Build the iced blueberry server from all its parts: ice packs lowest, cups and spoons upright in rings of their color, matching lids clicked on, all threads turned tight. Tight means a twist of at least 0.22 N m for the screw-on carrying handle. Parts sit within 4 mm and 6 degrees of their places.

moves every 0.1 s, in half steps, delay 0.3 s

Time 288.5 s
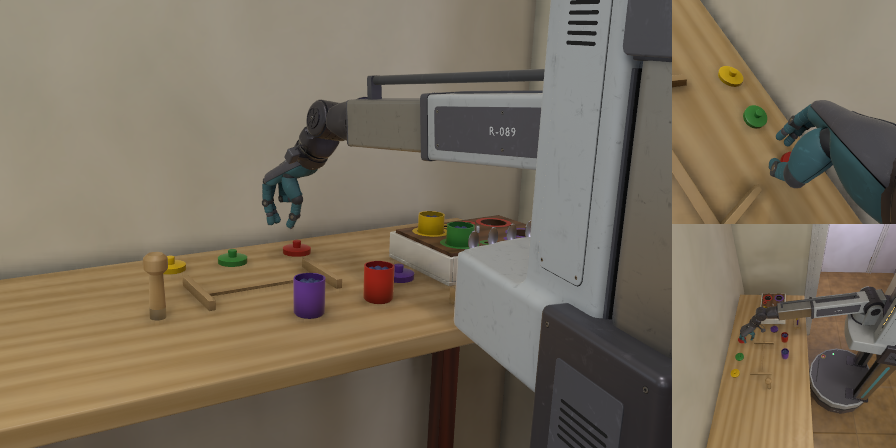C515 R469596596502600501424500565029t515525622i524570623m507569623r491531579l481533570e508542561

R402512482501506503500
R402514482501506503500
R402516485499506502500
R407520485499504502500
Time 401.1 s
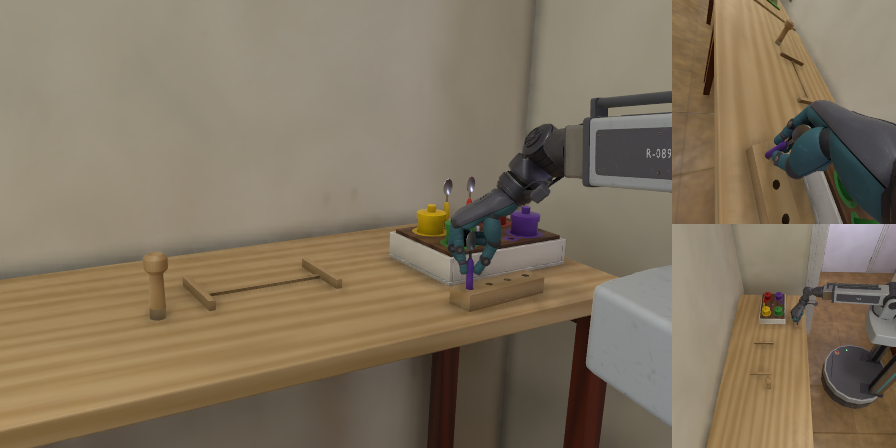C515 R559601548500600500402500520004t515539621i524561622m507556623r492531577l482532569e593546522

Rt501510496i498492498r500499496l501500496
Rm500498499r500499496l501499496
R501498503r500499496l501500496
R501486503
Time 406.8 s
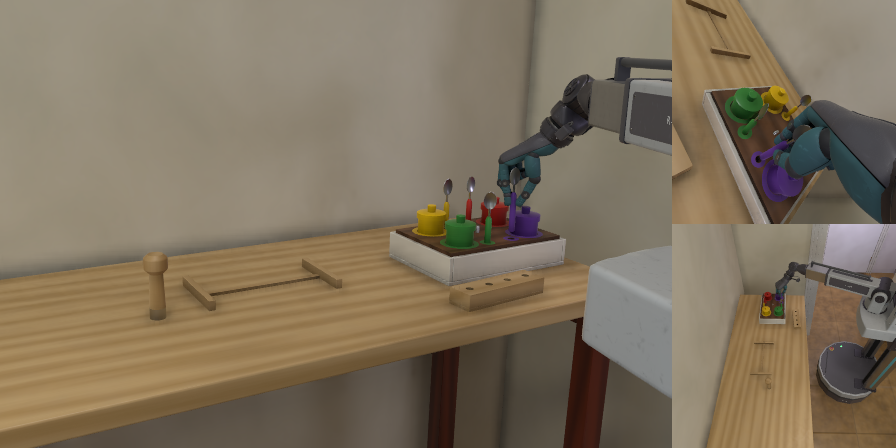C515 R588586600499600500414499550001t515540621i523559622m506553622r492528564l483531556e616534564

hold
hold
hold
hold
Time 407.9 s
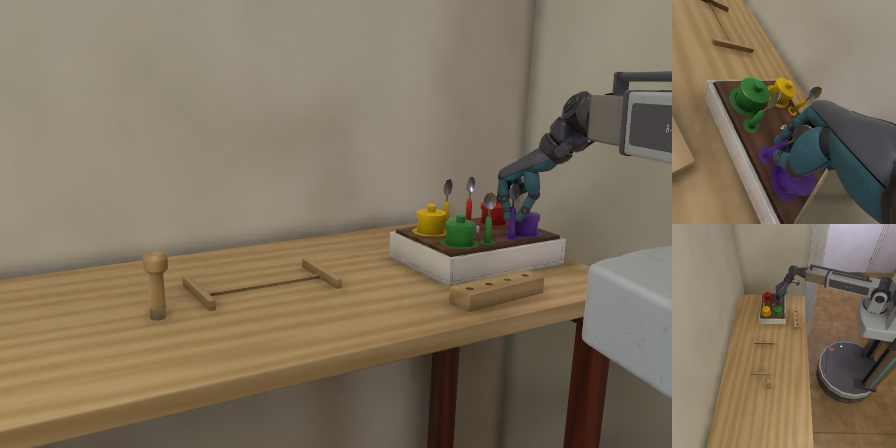C515 R588592599499600500414499550001t515540621i523559622m506553622r492528564l483531556e616540564

hold
hold
Rt502506498i500496499m500501501
R501500503500502500500t501502499i500499499m500501500r500500499
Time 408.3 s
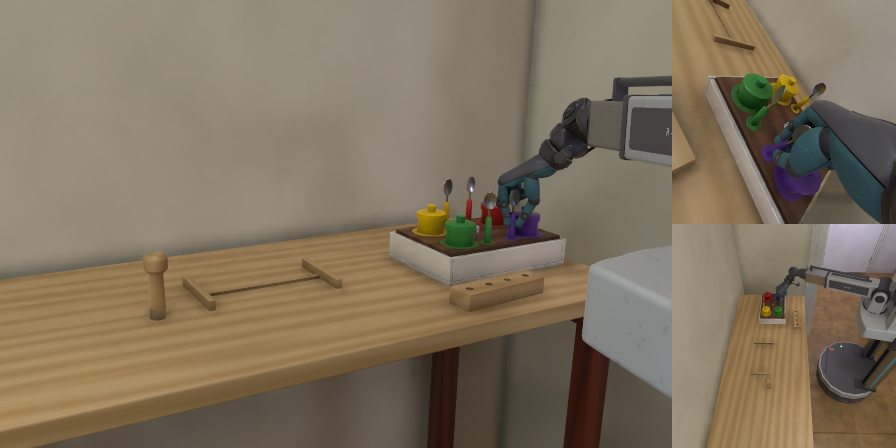C515 R588594599499600500414499550001t515540621i523559622m506553622r492528564l483531556e616541564

Rt500499500i500501500r501500500
Rr499500500
R500502500t500499500i499500500m500501500r499500500
Rt500499500i499500500m500502500
Rt500497500i499502500m500505500r500500499
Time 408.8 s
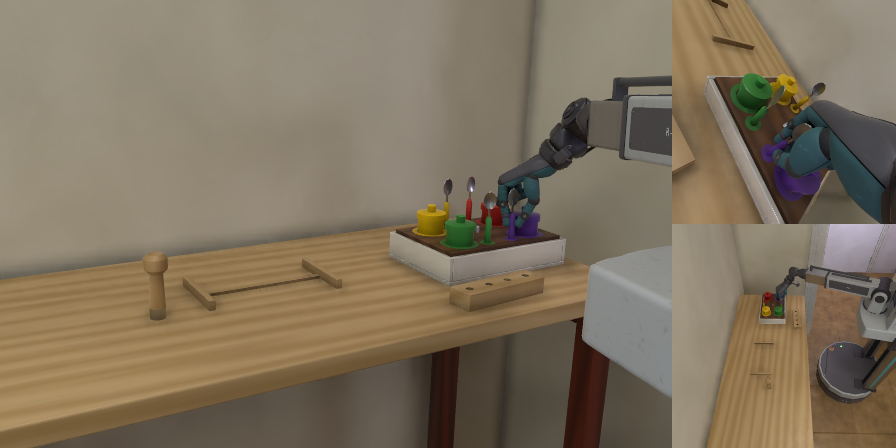C515 R588594599499600500414499551003t515539621i524561622m506554622r493528565l484531556e616541564

Rt500493500i500507500m500512501r500500503l500499503
Rt500490500i500510500m500515501r500501506l499500505
Ri501507500m500510501l499501510
Ri501502500r499503507l500501507
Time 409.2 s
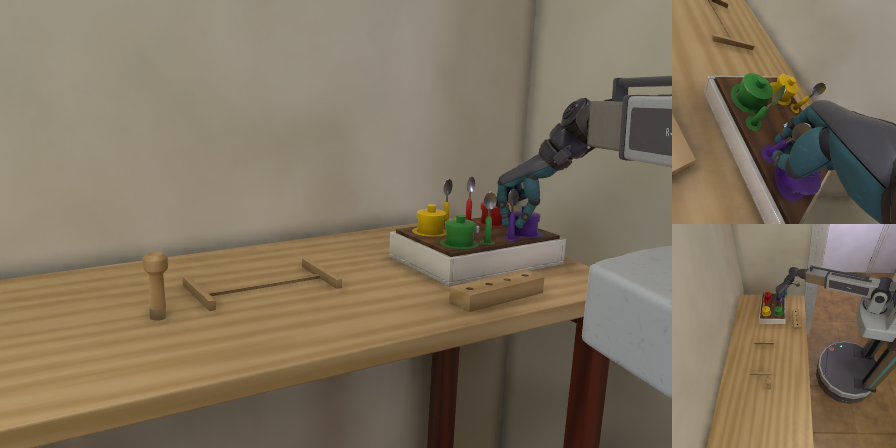C515 R588594599499600500414499551007t515537621i523563623m506556621r492528565l483531556e616541563

Rt500497500i500498500r499502506l500501505
hold
Ri500498500r500501503l500501502
Rr500501502l500501502
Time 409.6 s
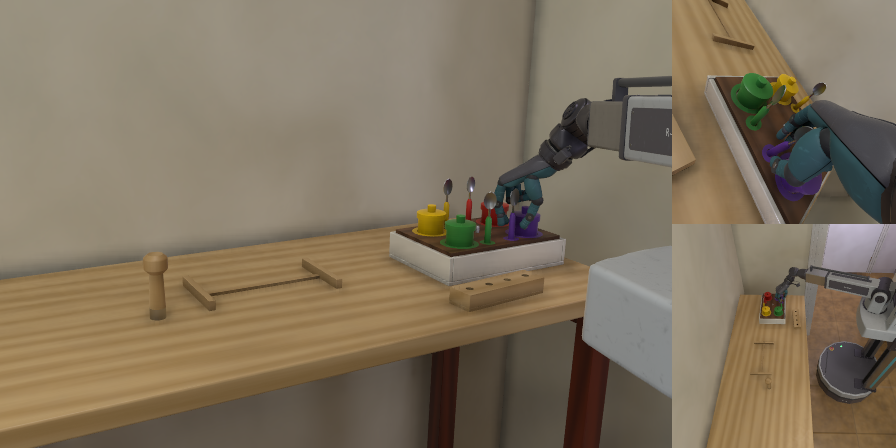C515 R588594599499600500414499551026t515528621i524570623m506568623r492530573l482531565e616541563

Rl500501505
Rr500500501
R502492501t500496500i500504500m500504500l500500502
R502468501t500495500i500505500m500505500l500500501
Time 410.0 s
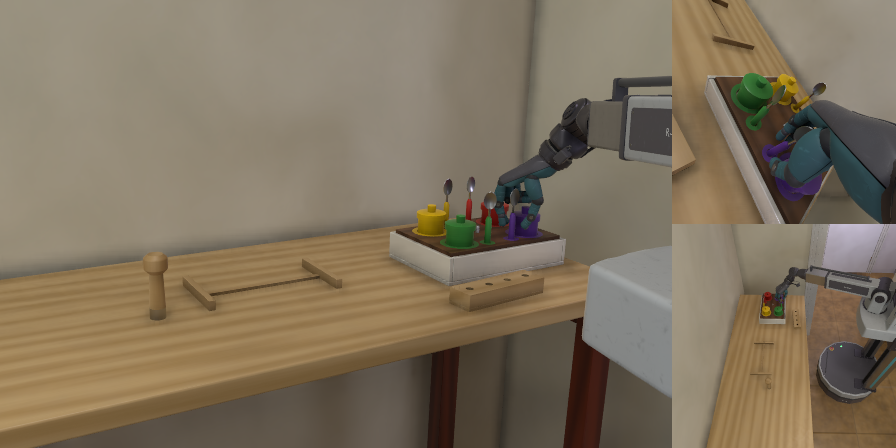C515 R588594599499600500414499551026t515527621i524568623m506568623r491531577l482532567e616541563

R499446502l500500501
R499436502
R500436500
R500438500
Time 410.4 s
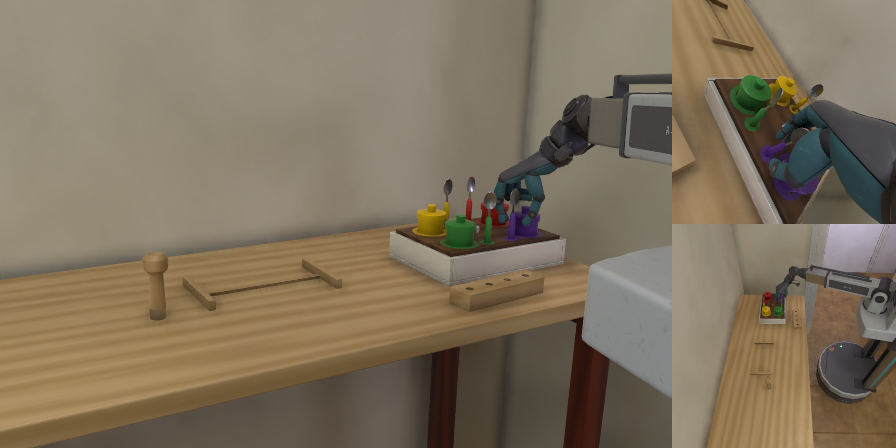C515 R588589599500600500414499551033t515523622i524572623m506572623r491532578l482532570e616536563

R489444496t500497500i500503500m500503500
R453464482498504499500t500493500i500507500m500506500
R420486467498508499500m500506500
R406498459500510500500
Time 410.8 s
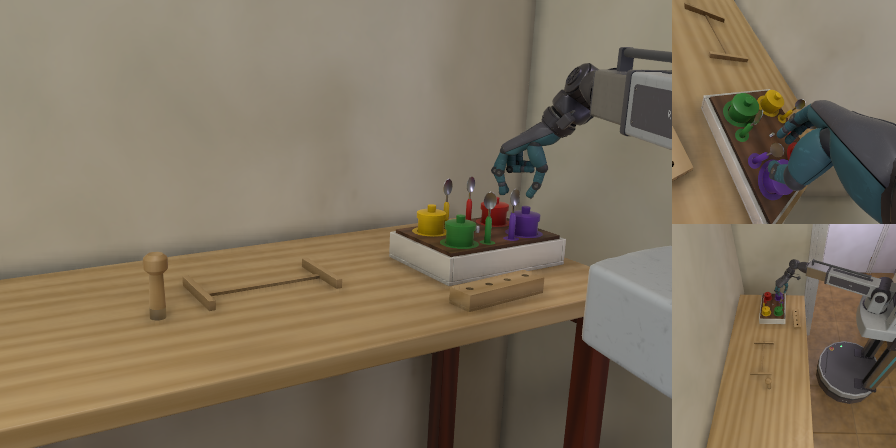C515 R588575599500600500414499551036t515522621i524573623m506573623r491531579l482532570e615524563

R402502457500510500500
R401504459500510500500
R401506459501508503500
R402508457501508503500
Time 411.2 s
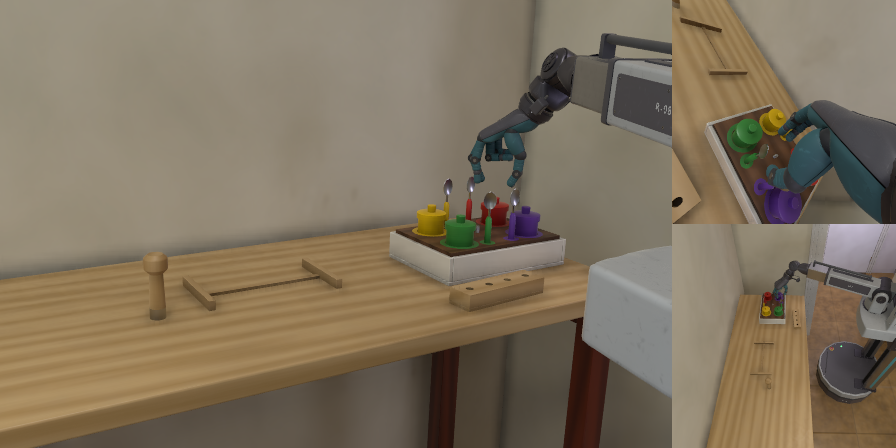C515 R568572590501600500418501557049t515516621i524580623m506580623r491531579l482532570e598523553

R402506457499510502500
R401506459499510502500
R403506460500508500500
R404506458500508500500
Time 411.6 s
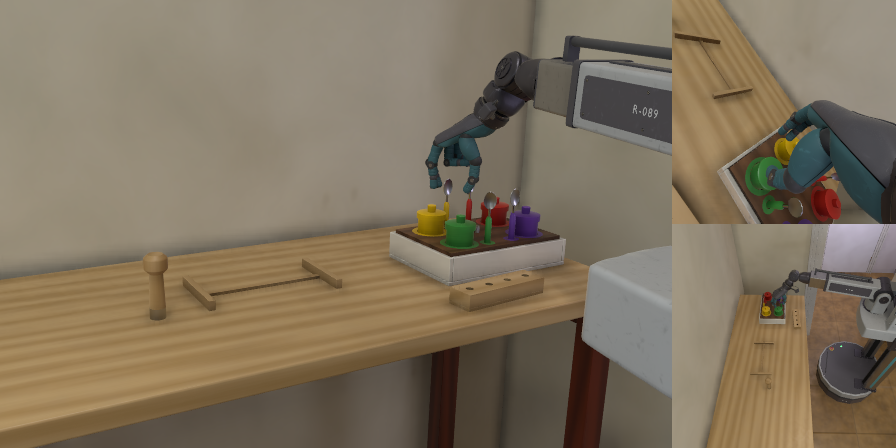C515 R548574581500600500422500562049t515515621i524580623m506580623r491531579l482532570e580524543

R404506458499510502500
R404508458499510502500
R403508460501508503500
R401506459501508503500
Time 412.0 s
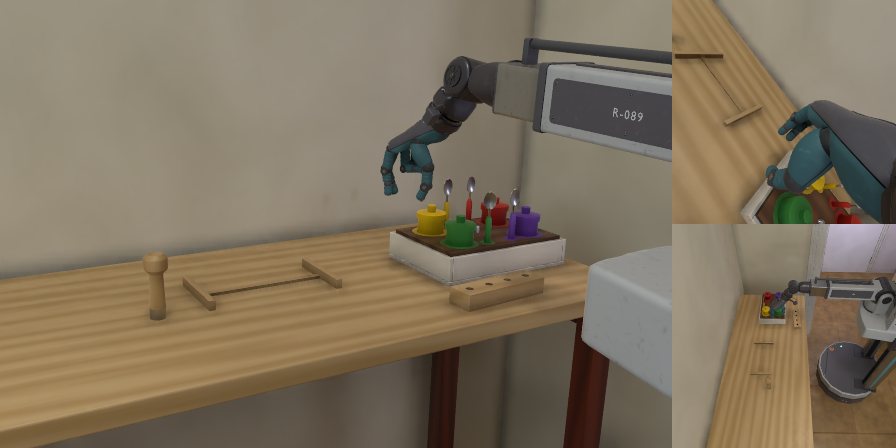C515 R524575570501600500427501568049t515515621i524580623m506580623r491531579l482532570e561525534

R404506458500510500500
R404506458500510500500
R403506460499508502500
R403506460499508502500
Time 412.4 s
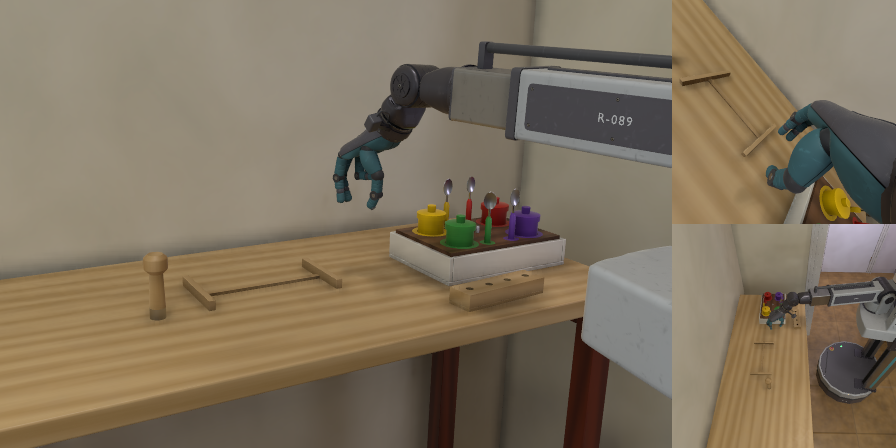C515 R502577561501600500432500574049t515515621i524580623m506580623r491531579l482532570e541527525

R404506458499508502500
R404506458499510502500
R403506460500510500500
R403506460500508500500
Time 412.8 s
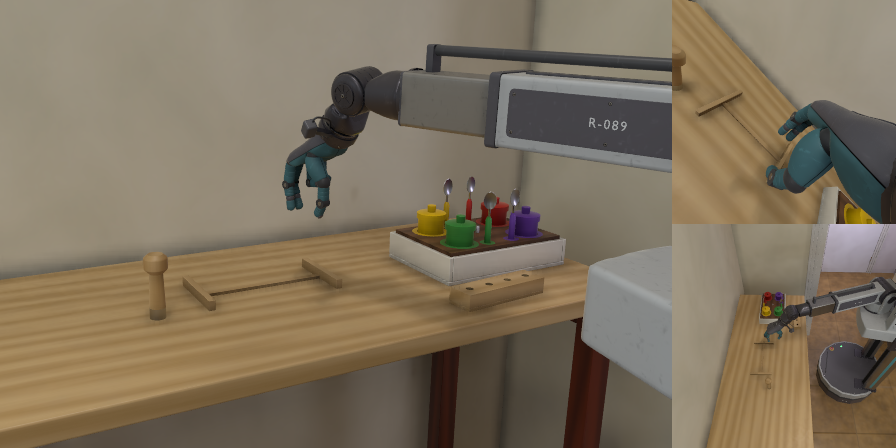C515 R483578552501600500437500577049t515515621i524580623m506580623r491531579l482532570e521528517

R402506457499508502500
R404506458499510502500
R403508460499510502500
R403512460500508500500
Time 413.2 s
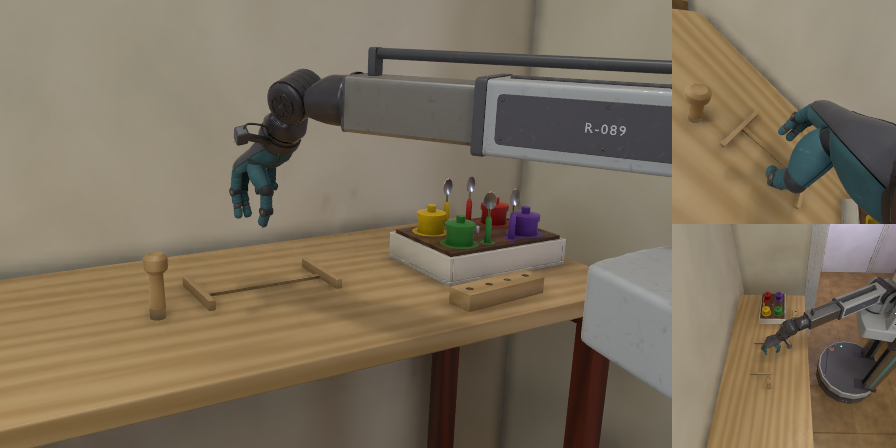C515 R461580543501600500442500582049t515515621i524580623m506580623r491531579l482532570e500529509

R409516461500508500500
R424520467501508503500
R444520477
R472512488500502500500
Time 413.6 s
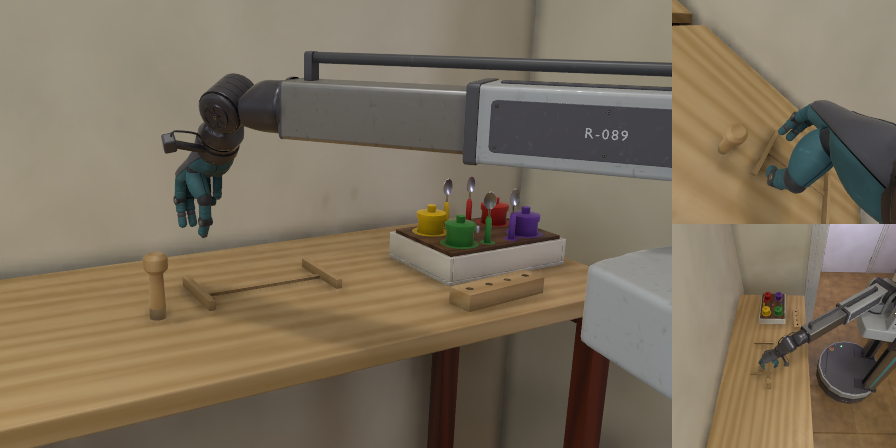C515 R437583532501600500449500586049t515515621i524580623m506580623r491531579l482532570e478531500

hold
hold
hold
hold
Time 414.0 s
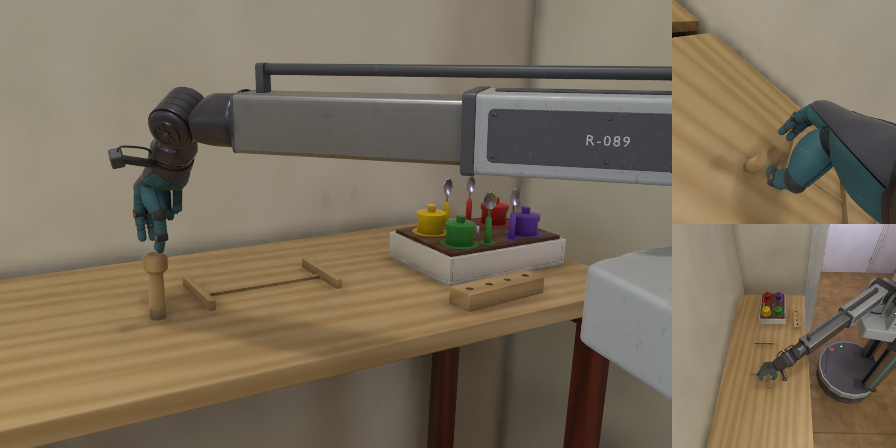C515 R429586528501600500452500588049t515515621i524580623m506580623r491531579l482532570e470534497

hold
R502498504
hold
hold
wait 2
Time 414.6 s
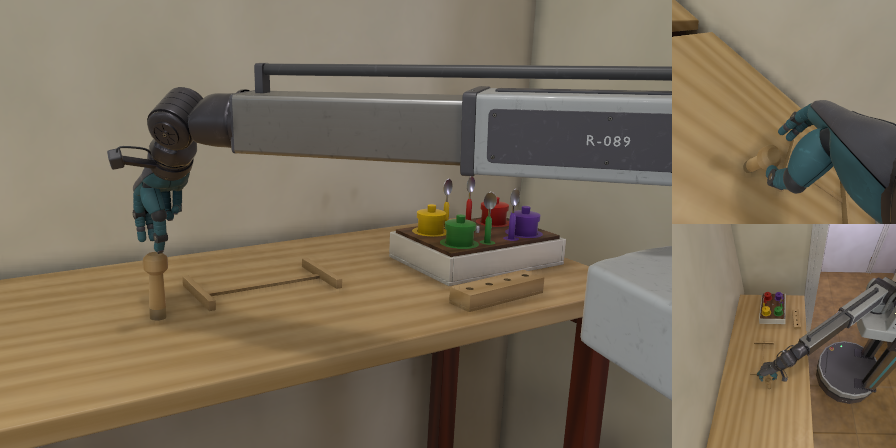C515 R430585528500600500451500587049t515515621i524580623m506580623r491531579l482532570e470534497

hold
R502518504
R504538505i500498500m500499500
R503542502t500503500i500494500m500495500
R502532501499500502500
R502518501i500495500m500495500
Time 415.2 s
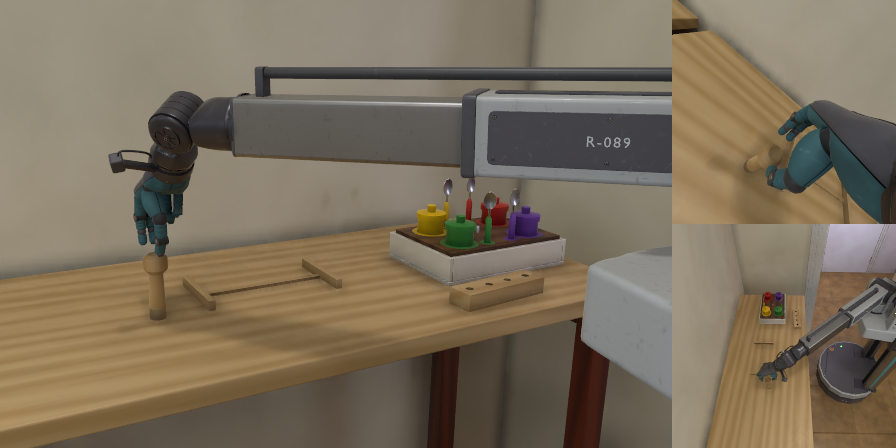C515 R430590529501600500451500587049t515515621i524580623m506580623r491531579l482532570e471537497

Rt500502500i500497500m500495500
Rt500502500i500497500m500495500
Rt500502500i500497500m500495500
R501500503t500504500i500497500m500495500
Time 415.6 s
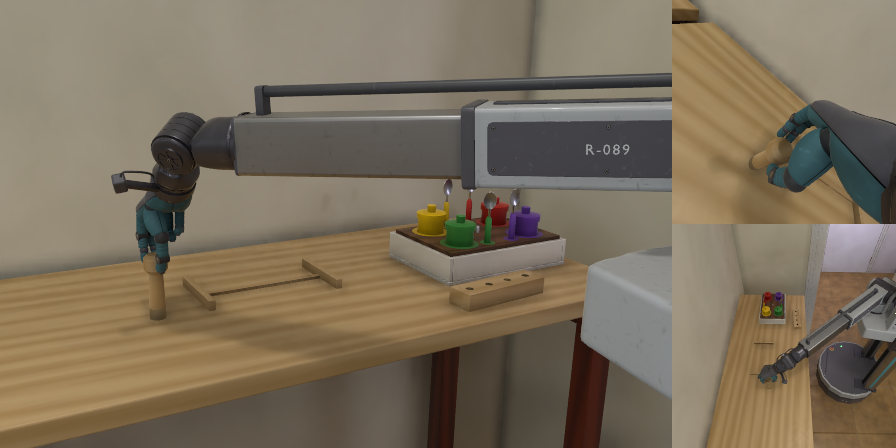C515 R430594528500600500451500587040t515518621i524573623m506574623r491531579l482532570e471541497

Ri500497500m500495500
Rt500499500m501500500
Rt500499500i500497500m500501500
Ri500497500
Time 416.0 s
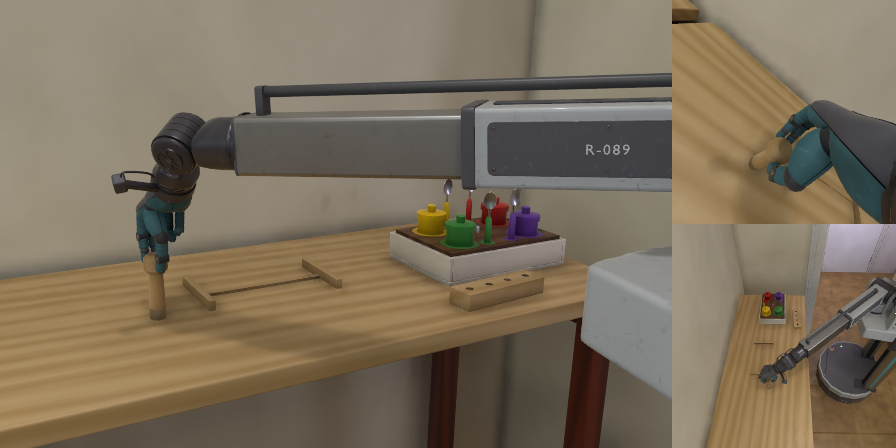C515 R430594528500600500451500587034t515520622i524570623m506569623r491531579l482532570e471541497

Ri500499500
Rt501513498i499497499m500494498r500499498l501500499
Rt502522494i499493498m500489496r500499496l501499496
R505496503t501515497i499495499m500493498l502499496
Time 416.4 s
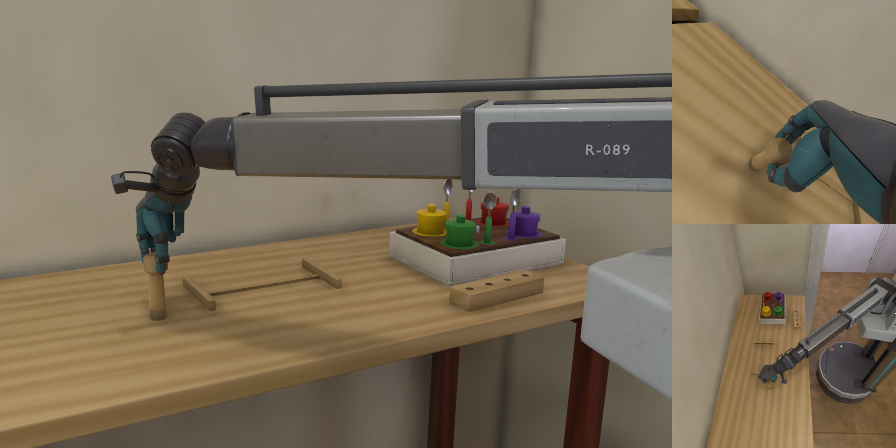C515 R430594529500600500451500587035t515518622i524568623m506570623r491531579l482532570e471541497

R519478511t501515496i499492498m499491497r500499496l502499496
R537458524t501518495i499491498m499490496r500499496l502500496
R564460537t502520495i499490498m499489496r500499496l501499496
R585470550t502523493i498489498m500488496r500499496l501499496
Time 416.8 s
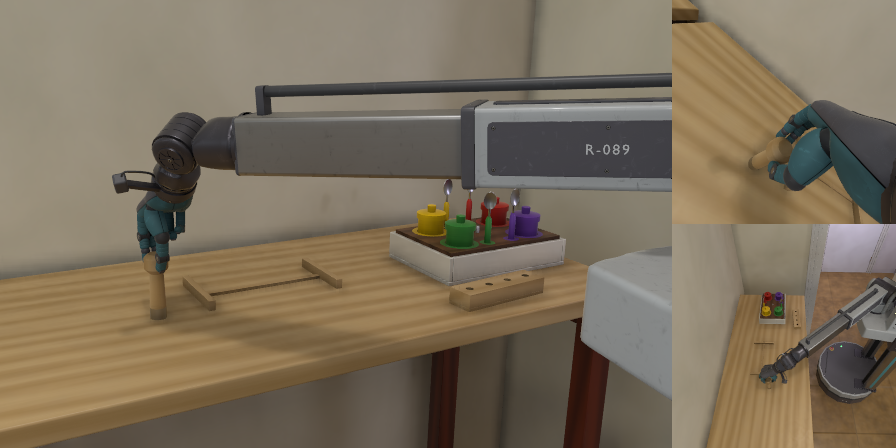C515 R432593529500600500451500587031t515522621i524569623m506568623r491531575l483531566e472540498

R593476555t503526491i498487497m500487495r500499496l500499496
R593480555t503528490i498486496m500485494r500499496
R591482554r500499496
R592482556r500499496l500501498
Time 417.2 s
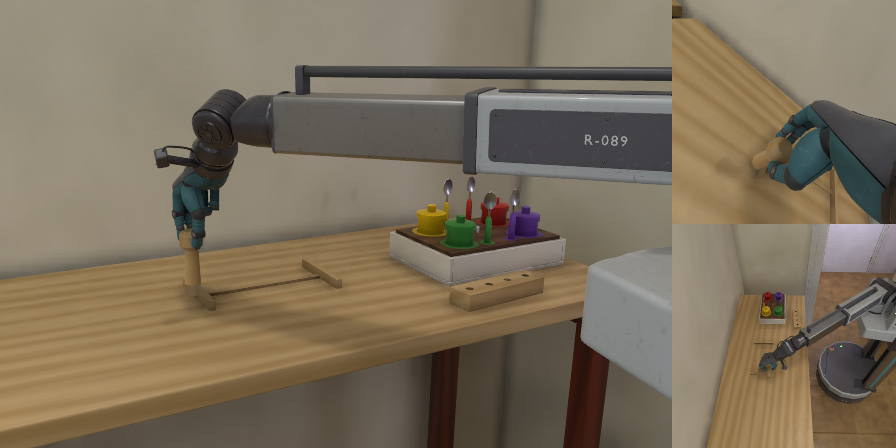C515 R448585539500600500451500587030t515522621i523568623m506568622r492529571l484530561e488534506

R592482556r500500496
R593482555
R593482555i498486497r500500497l500501499
R593482555
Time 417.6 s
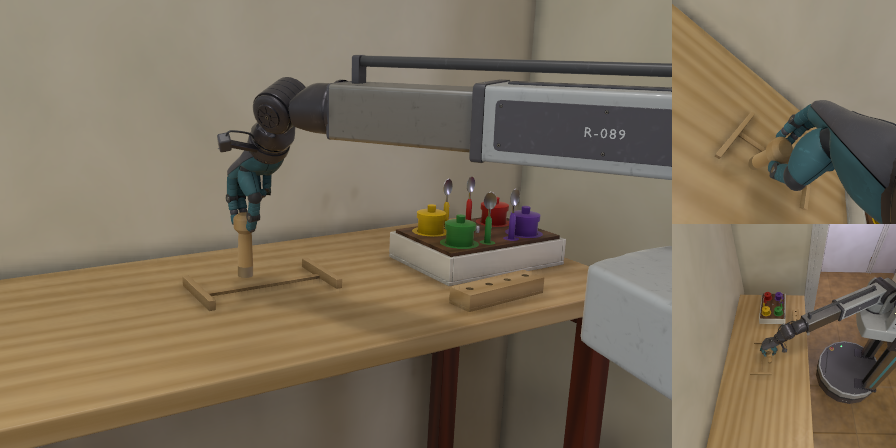C515 R468582551499600500451500587030t515523622i524568622m506568622r492528567l483530558e507530515

R592482556r500500497
R592482556
R593482555
R593482555501500498500
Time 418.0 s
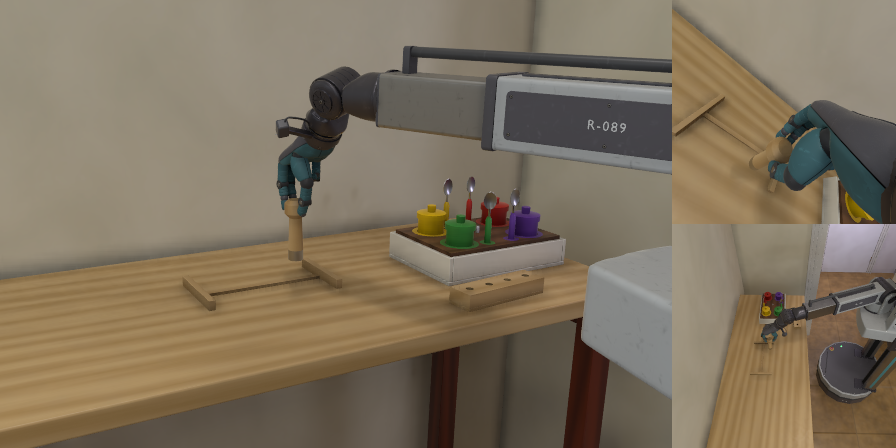C515 R489578563499600500451500587030t515523621i524568623m506568622r492528565l483531556e525527524

R593482555
R593482555
R593482555
R592482556
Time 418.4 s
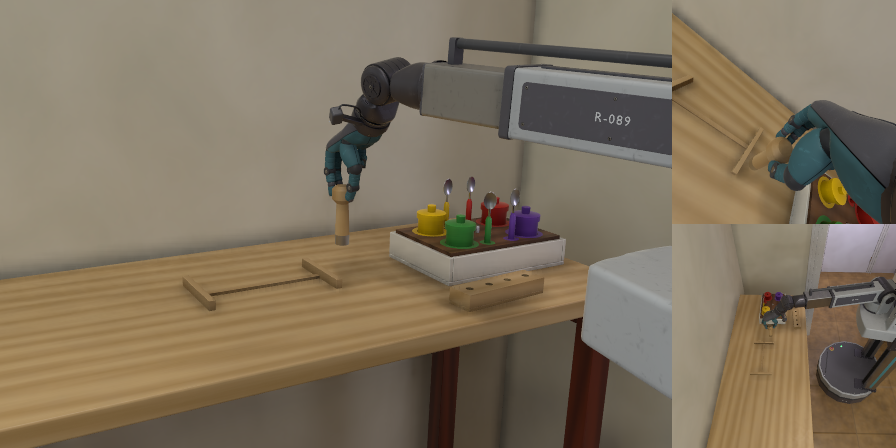C515 R509574575500600500451500587030t515523621i524568623m506568622r492528564l483531556e543524534

R593482555
R593482555
R593484555
R593486555
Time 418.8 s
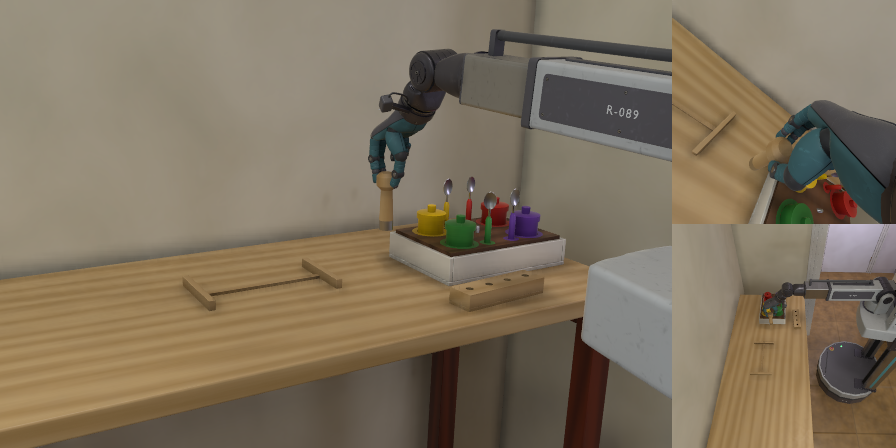C515 R532569588500600500451500587030t515523621i524568623m506568622r492528564l483531556e560521543

R595490556
R595496556
R593508555
R587518553
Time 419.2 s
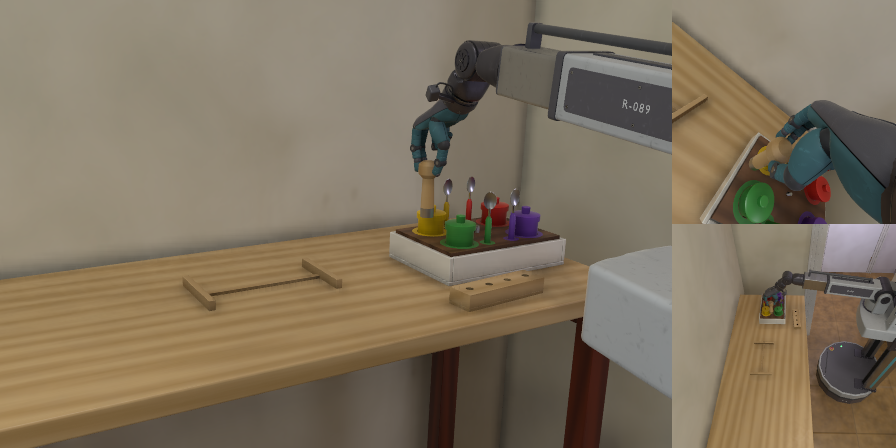C515 R550567599500600500451500587030t515523621i524568623m506568622r492528564l483531556e577519553

R573526545
R555528532
R529518517
R509506505
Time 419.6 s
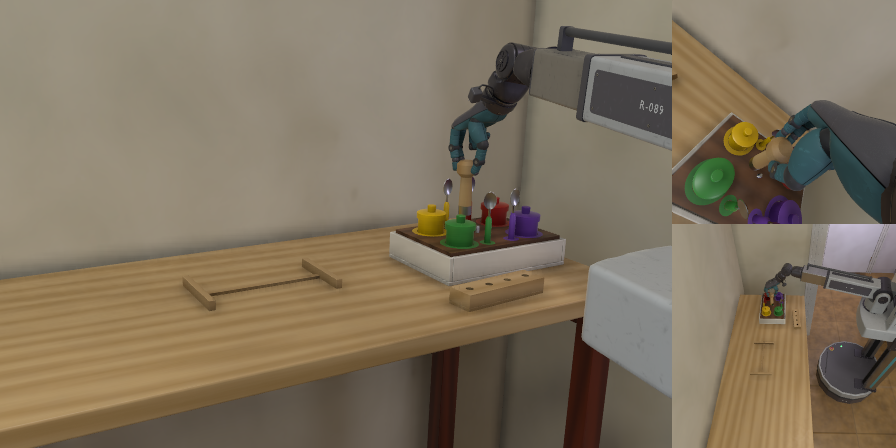C515 R568571610500600500451500587030t515523621i524568623m506568622r492528564l483531556e592521563

hold
hold
hold
hold
hold
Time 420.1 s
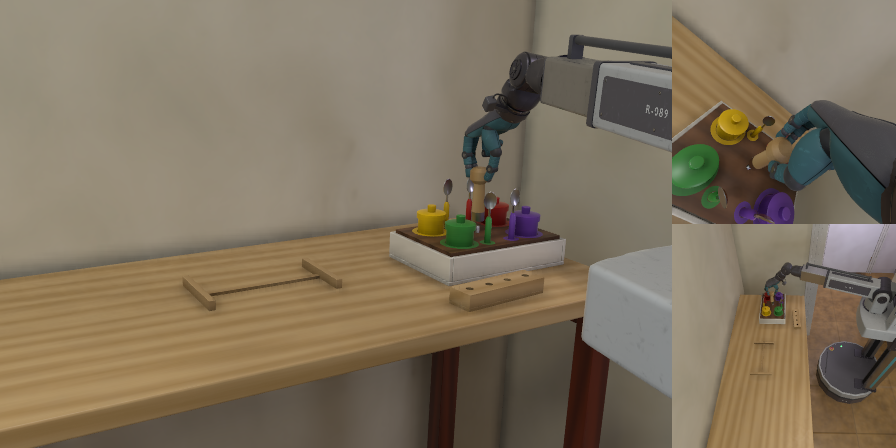C515 R572573612500600500451500587030t515523621i524568623m506568622r492528564l483531556e595524565

R500500500
hold
Rt502527490i498485496m500486495
hold
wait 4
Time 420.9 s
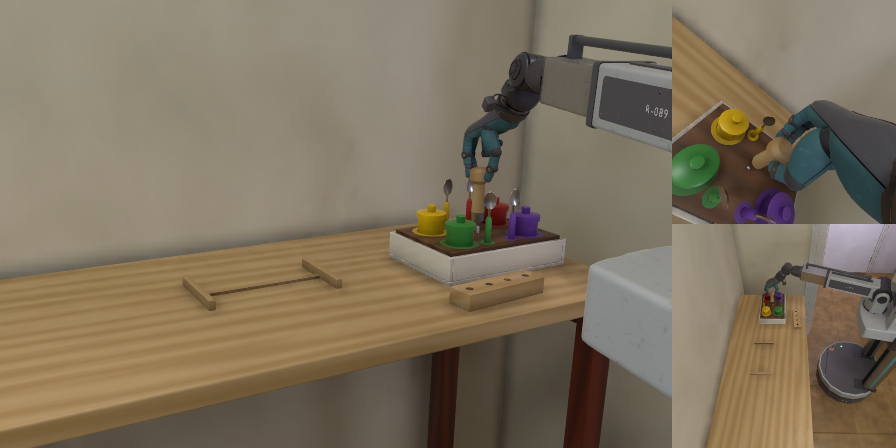C515 R572573612500600500451500587030t514523621i524568623m506568623r492528564l483531556e594524565

R502506497
R501512494
R502518497
R503520499
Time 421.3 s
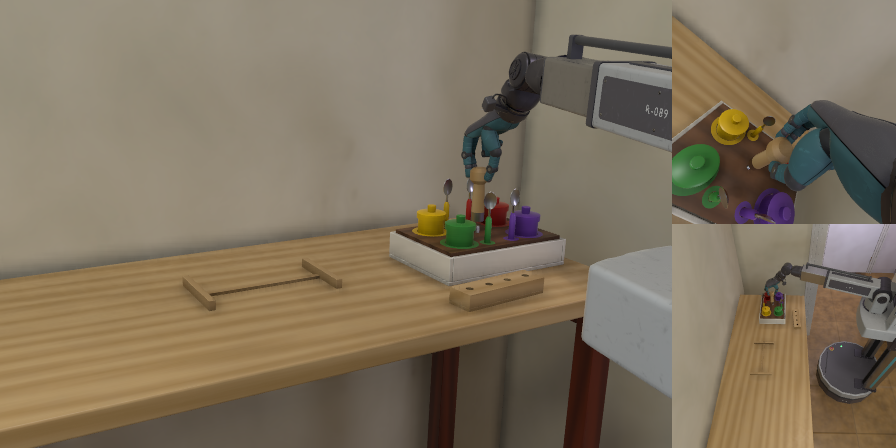C515 R572574611500600500451500587030t514523621i524568623m506568623r492528564l483531556e595524564

R502514501
hold
hold
hold
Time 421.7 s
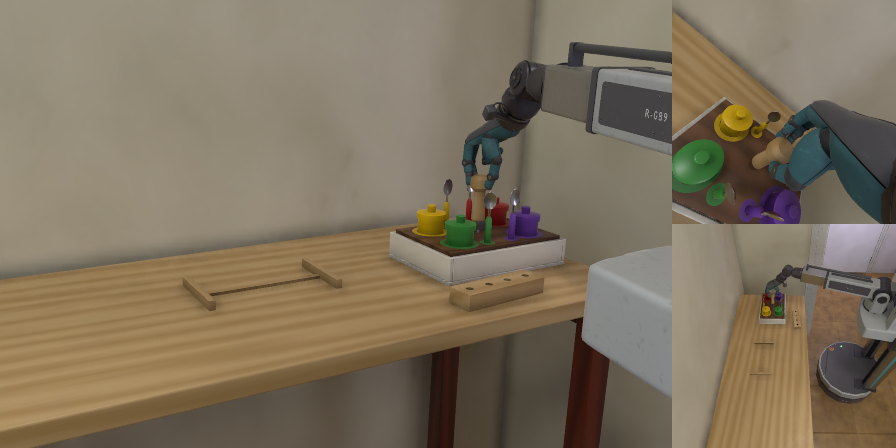C515 R572577611500600500451500587030t514523621i524568623m506568623r492528564l483531556e595527564

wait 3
R502502501
R503504499t504527490m499485494
R503504499
R503504499500502500500
R502504501500516500500
